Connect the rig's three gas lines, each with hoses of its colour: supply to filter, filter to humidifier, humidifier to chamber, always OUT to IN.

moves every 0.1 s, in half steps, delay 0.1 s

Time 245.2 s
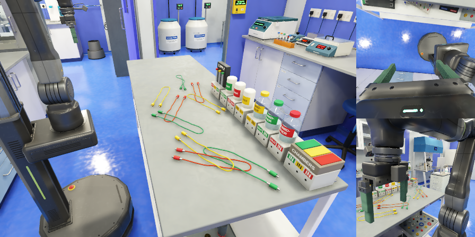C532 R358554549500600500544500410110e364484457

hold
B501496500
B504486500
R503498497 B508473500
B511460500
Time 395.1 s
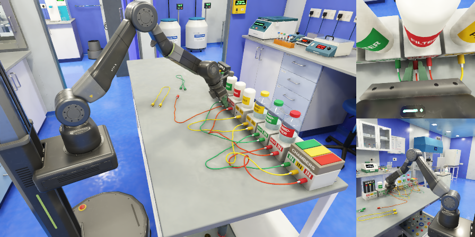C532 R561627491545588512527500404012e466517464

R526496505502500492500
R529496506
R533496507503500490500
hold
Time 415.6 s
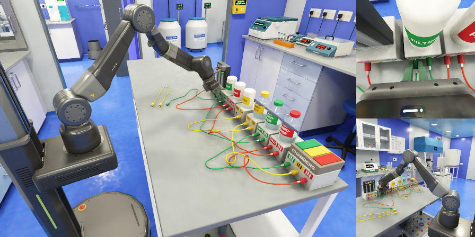C532 R555627511545588512526500403013e462520475

R531496507503500490500
R535496508
R535496508
hold
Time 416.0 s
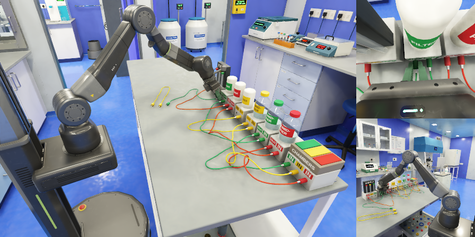C532 R557627512546588512526500403013e463521475

R528496506
hold
R526496505
R512498501504500495500
R497498497502500501500
R495498496
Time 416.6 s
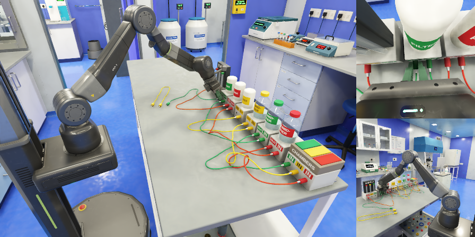C532 R557627512546588512526500404013e463520475

hold
hold
R497498497500500500514
hold
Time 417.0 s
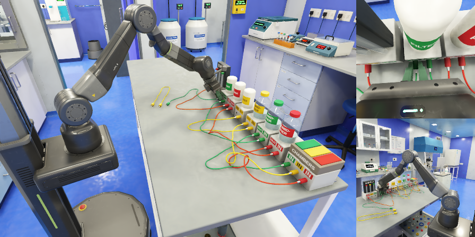C532 R557627512545588513526501404013e462520474

hold
R495498496
hold
hold
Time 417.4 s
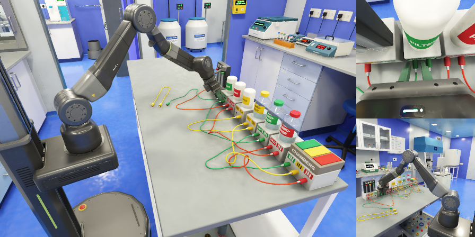C532 R556627511545588513527501404027e462519474

R498496499
R490480497
R479460494500504500500
R459448491500518500500
